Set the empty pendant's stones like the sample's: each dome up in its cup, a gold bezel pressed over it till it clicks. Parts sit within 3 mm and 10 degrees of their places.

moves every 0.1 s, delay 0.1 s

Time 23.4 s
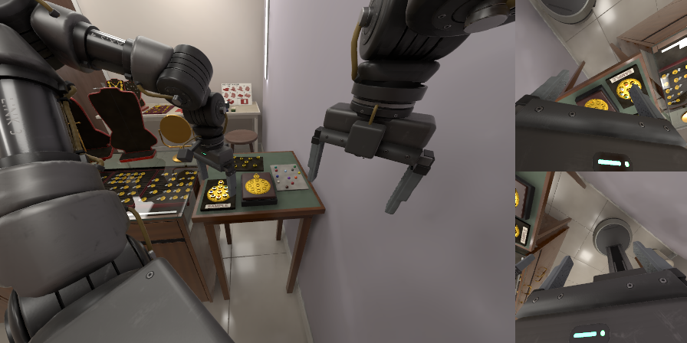C534 R539545308500600500578500437110e561471239 L474578352500600500422500563110e416488332

hold
R500498500 L500498500
R500494500e500494500 L500494500e500494500
R500489499e501488500 L500488500e500488500
R500483499e501482500 L500483499e500482501
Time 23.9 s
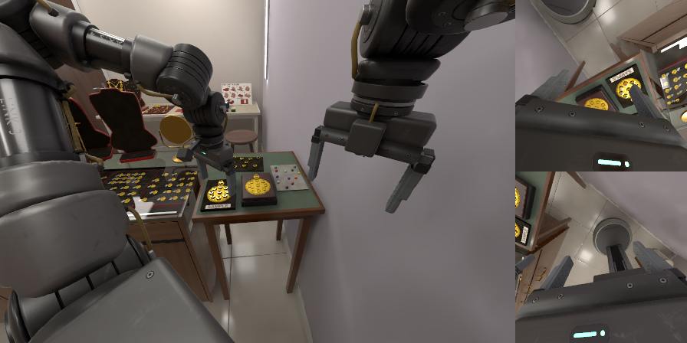C534 R539545308500600500578500437110e561472239 L474578352500600500422500563110e416489331

R500478499e500479500 L500478499e500479500
R500473500e498477499 L500473500e500476498
R500473500e498477498 L500473500e500476497
R500476500e499478499 L500476500e500477499
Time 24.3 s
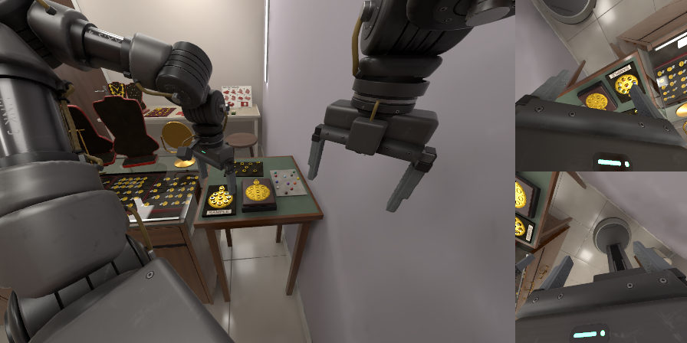C534 R539544308500600500578500437110e560472238 L474576352500600500422500563110e416489331

R501478500e500478500 L500478500e500478500
R501479500e500478500 L500479500e500479500
R500478500e500478500 L501478500e500478500
R500478500e500478500 L500478499e500478500
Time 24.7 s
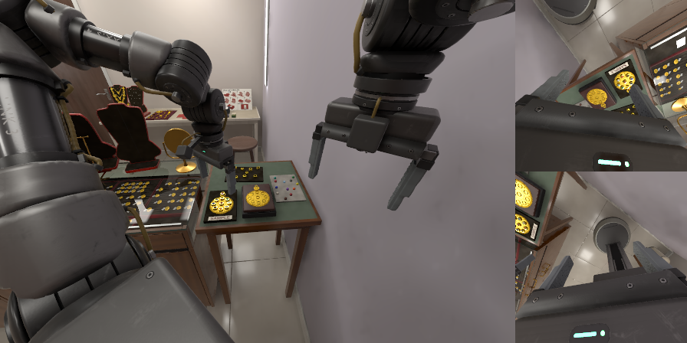C534 R539544308500600500578500437110e560472238 L474576352500600500422500563110e416489330

R500479499e501478501 L500479499e500478501
R500479499e501478500 L500479499e500478501
R500479500e500478500 L500479500e500478501
R500477500e500478500 L500477500e500478500
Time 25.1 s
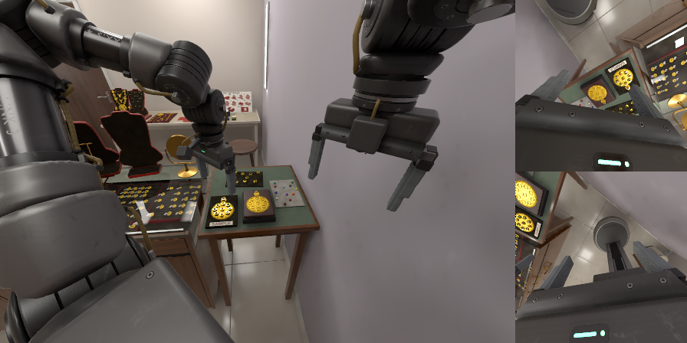C534 R539544308500600500578500437110e560472238 L474576352500600500422500563110e416489331

R500478500e500478500 L500478500e500478500
R500479500e500478500 L500478500e500478500
R501478500e500478500 L500478500e501478500
R501477500e500478500 L501477500e500478500
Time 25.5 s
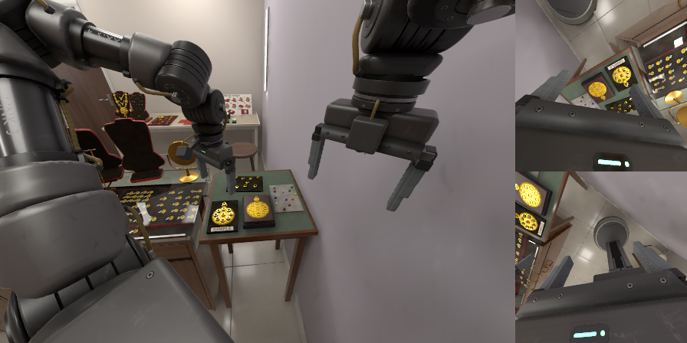C534 R539544308500600500578500437110e560472238 L474576352500600500422500563110e416489331

R500478499e501478500 L501479500e500479500
R500482499e502480501 L500482500e500480502
R500487500e503482502 L500487499e500483503
R500494500e502490502 L500493499e500491503
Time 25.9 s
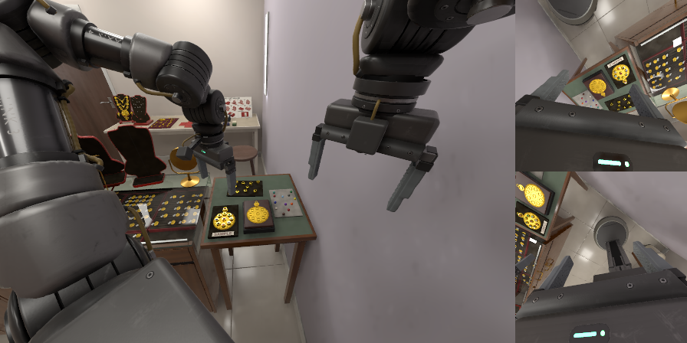C534 R539545308500600500578500437110e560472238 L474577352500600500422500563110e416489331

R500498500 L500498500e500497501
hold
hold
hold
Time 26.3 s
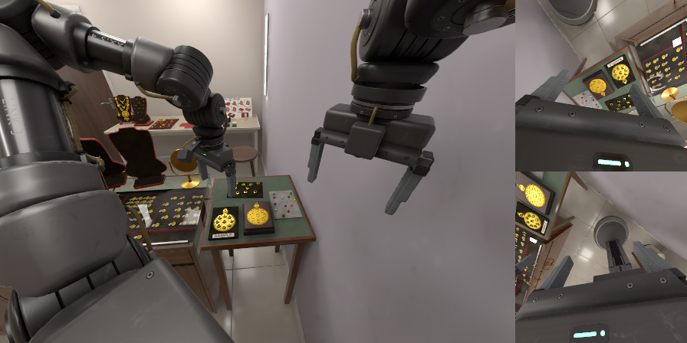C534 R539546308500600500578500437110e561472239 L474578352500600500422500563110e416488332

hold
B500500503
B500500510
B500500521
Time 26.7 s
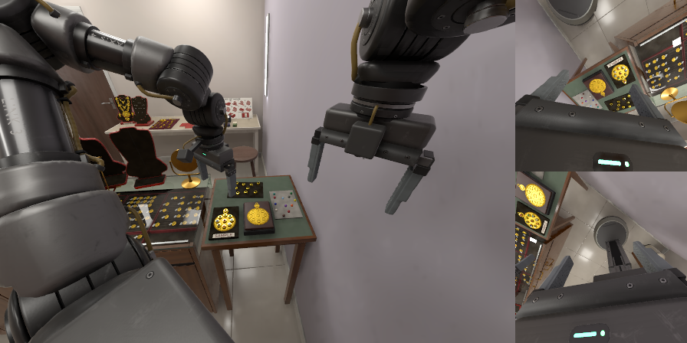C534 R539546308500600500578500437110e561472239 L474578352500600500422500563110e417488332

B500500533
L497500500 B500500542
R497499500 B500500550
B500500558
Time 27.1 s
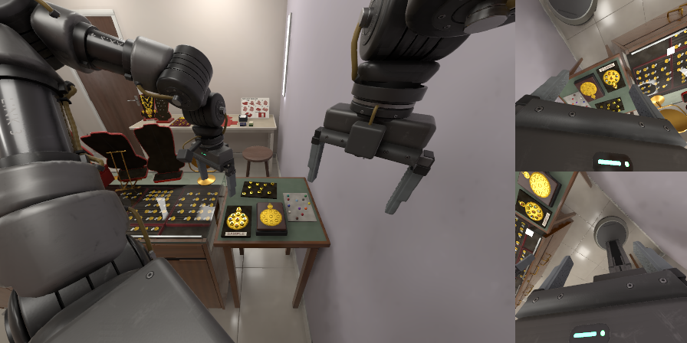C534 R539546308500600500578500437110e561471238 L473578352500600500422500563110e418488333

B500500565
L500499499 B500500570
R499500500 B500500574
L499499499 B500500576
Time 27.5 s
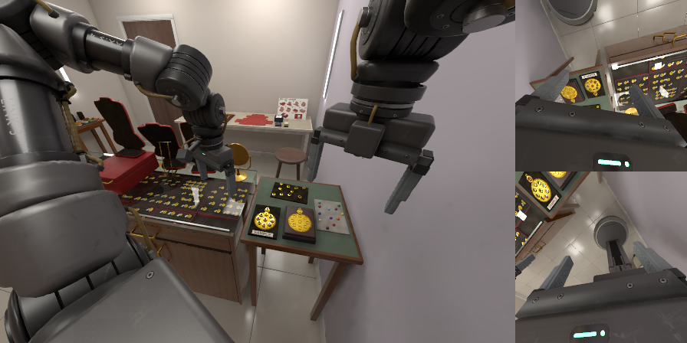C534 R539546308500600500578500437110e561472237 L473578352500600500422500563110e419488334

B500500578
B500500579
B500500577
B500500573
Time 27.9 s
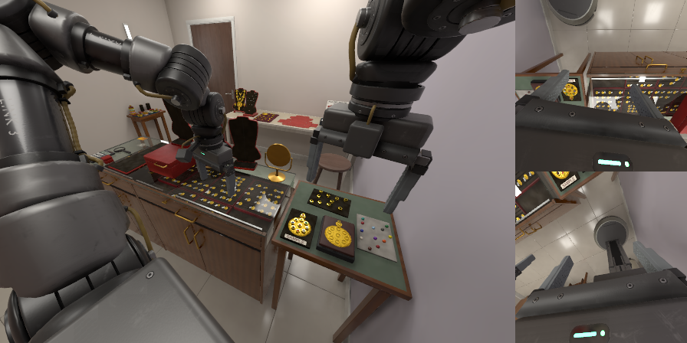C534 R539546308500600500578500437110e561472237 L473578352500600500422500563110e419488333

B500500569
B500500565
B500500556
B500500548
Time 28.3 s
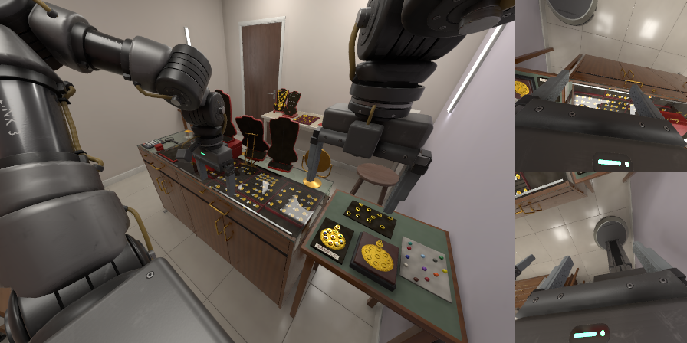C534 R539546308500600500578500437110e561472238 L473578352500600500422500563110e419488333

R502500499 B500500540
L502500500 B500500531
B500500520
B500500509
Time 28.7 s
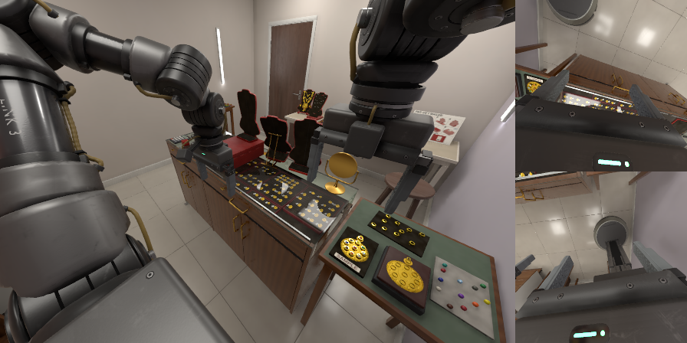C534 R539546308500600500578500437110e561472239 L473578352500600500422500563110e417488332

R502500499 L503499500 B505500502
B516500499
R503500501 L503500501 B529500499
B542500500
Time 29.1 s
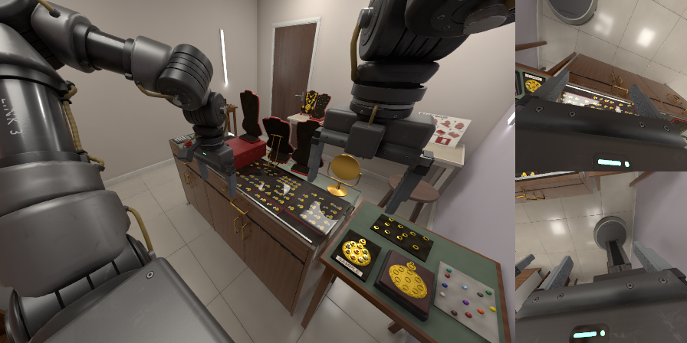C534 R539545308500600501578500437110e561472239 L474578353500600501422500563110e417488332

B552500500
B557500500
B559500500
B558500500
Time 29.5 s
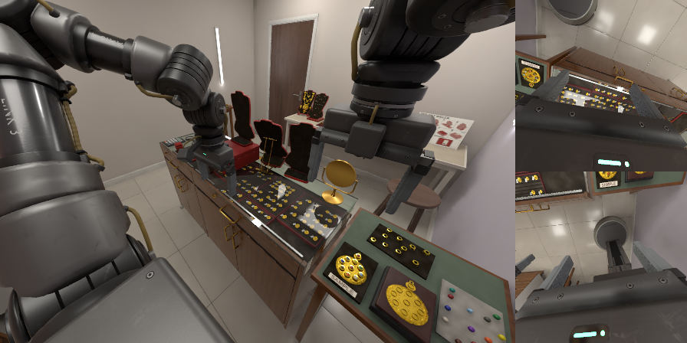C534 R539546307500600500578500437110e558471235 L474578352500600500422500563110e414488328

B554500500
B546500500
B534500500
B521500500
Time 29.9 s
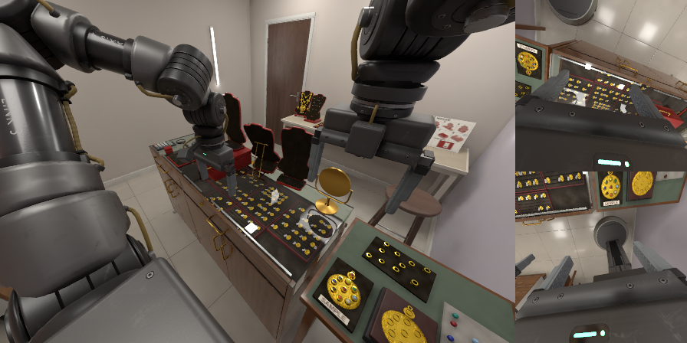C534 R539546307500600500578500437110e559471237 L474578352500600500422500563110e415488329

B509500499
B501500495
B499500487
B499500478
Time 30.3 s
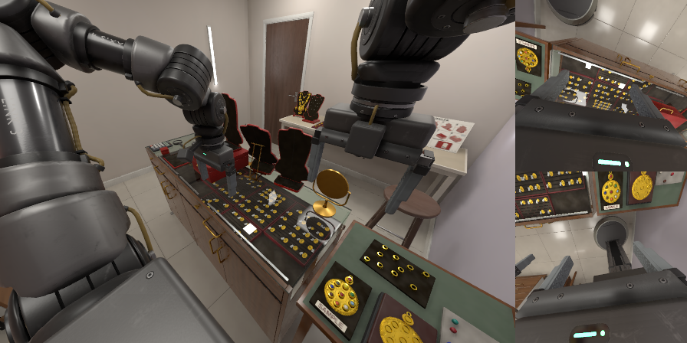C534 R539546308500600500578500437110e561472239 L474578352500600500422500563110e416488331

B500500469
B500500461
R504501502 B500500454
L501500499 B500500448
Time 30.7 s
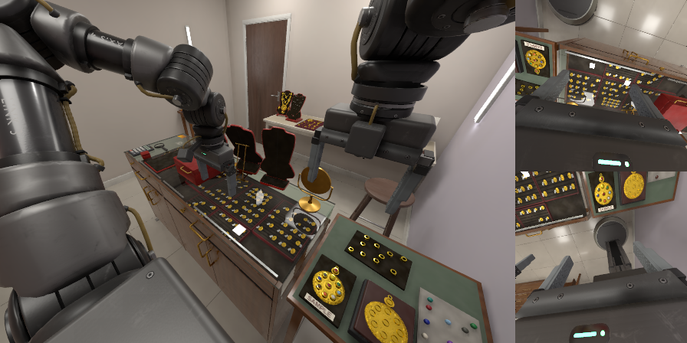C534 R539546307500600500578500437110e560471239 L474578352500600500422500563110e414488329

L500499497 B500500442
B500500435
B500500431
L502500501 B500500427
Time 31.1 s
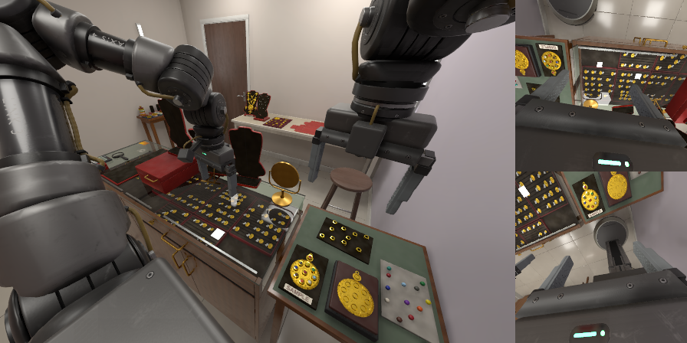C534 R540545307500600500578500437110e561471241 L474578353500600500422500563110e414488330

B500500423
R501500499 B500500420
B500500420
B500500420
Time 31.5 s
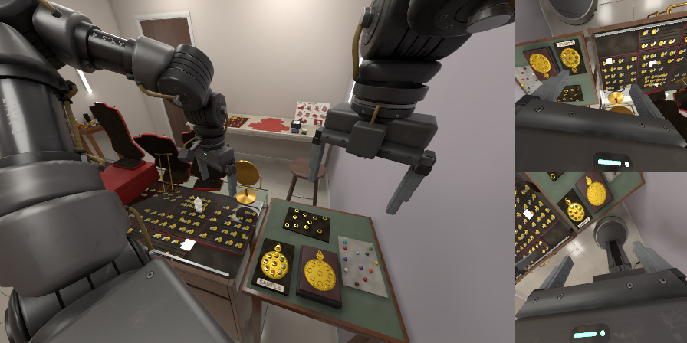C534 R540546307500600500578500437110e561471240 L474578352500600500422500563110e414488329

B500500419
B500500421
L500500500 B500500423
B500500425
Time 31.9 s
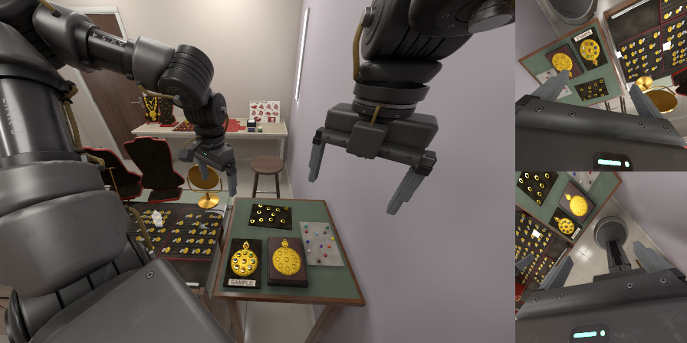C534 R540546307500600500578500437110e561471241 L474578352500600500422500563110e414488329

B500500431
B500500434
B500500440
R499500500 B500500447
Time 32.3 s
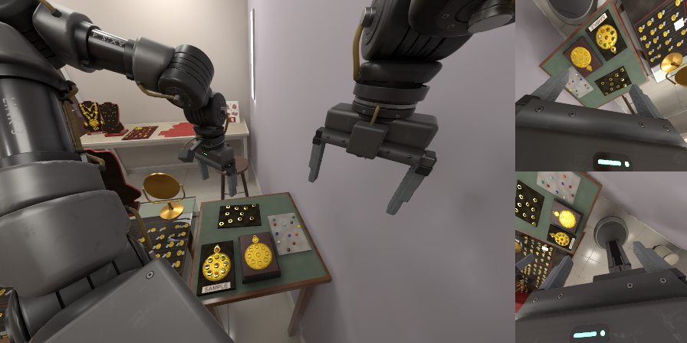C534 R540546307500600500578500437110e561471240 L474578352500600500422500563110e414488330

L499500500 B500500455
L498500500 B500500461
B500500468
B500500477
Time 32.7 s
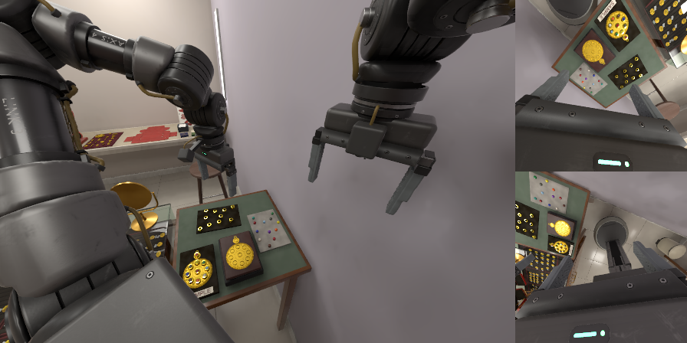C534 R540546307500600500578500437110e561471239 L474578352500600500422500563110e415488331

B500500486
R498499500 L498500500 B500500494
L498500500
hold
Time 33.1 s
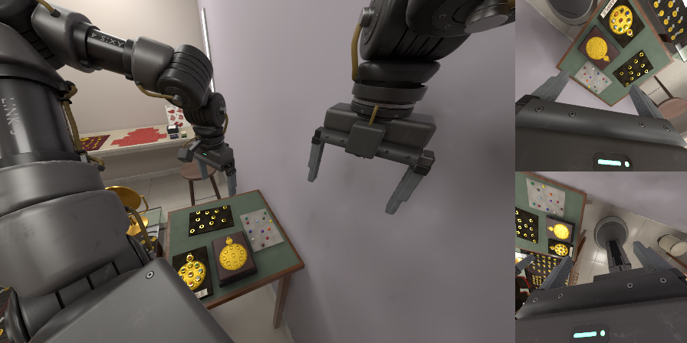C534 R539545308500600500578500437110e561471239 L474578352500600500422500563110e416488332

R500500500
hold
hold
hold
